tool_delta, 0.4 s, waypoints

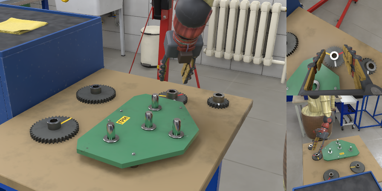R 92 392 969, -8 81 58, 99 0 14, 56. Camera 480, 0 43 90, 100 0 0

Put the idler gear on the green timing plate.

R474499537500500500500
